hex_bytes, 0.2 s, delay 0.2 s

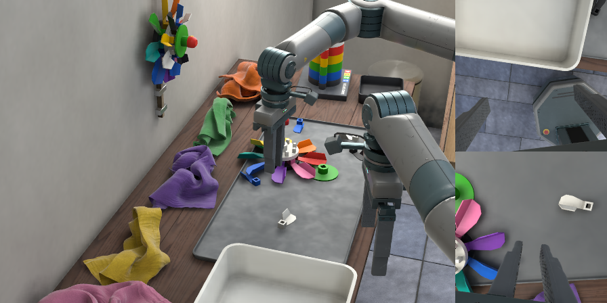R 110 948 1552, 0 100 1, -51 1 -86, 27. L 259 821 1074, 0 100 0, 3 0 100, 128. Camera 1048, 0 51 86, 100 0 0

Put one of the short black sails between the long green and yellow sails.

97EA578258167F7829C988007FF800800800800000
